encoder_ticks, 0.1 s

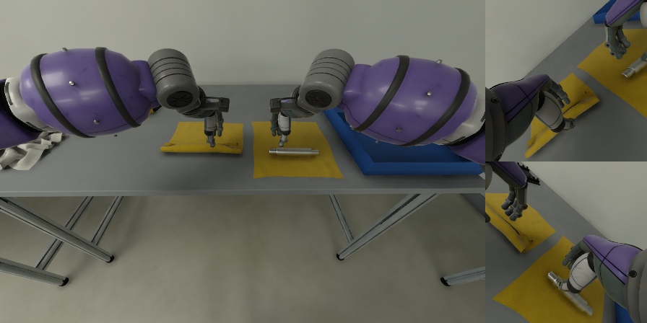R joints 114 42 -79 107 55 -75 56, 582 -103 933, 1 0 -100, 98 18 1, 32, tips 15 24 124, 21 70 125, 4 70 125, -13 70 121. L joints 121 39 -88 106 58 -72 62, 581 79 932, 0 0 -100, -99 17 0, 32, tips 15 -23 124, 22 -70 125, 4 -70 125, -13 -71 122. Torso joints 358. Base. Head 0 46. Camera 187 0 1239, 70 0 -72, 0 -100 0
3340,2526,1151,3263,2677,1192,2683,32,15,24,124,21,70,125,4,70,125,-13,70,121,3419,2490,1049,3251,2704,1226,2752,32,15,-23,124,22,-70,125,4,-70,125,-13,-71,122,358,0,0,2048,2048,2570

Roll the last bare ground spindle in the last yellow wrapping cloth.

3330,2601,1153,3306,2692,1214,2658,32,15,24,124,21,70,125,4,70,125,-13,70,121,3415,2437,1043,3267,2674,1196,2817,32,15,-23,124,21,-70,125,4,-70,125,-13,-71,122,360,0,0,2048,2048,2568
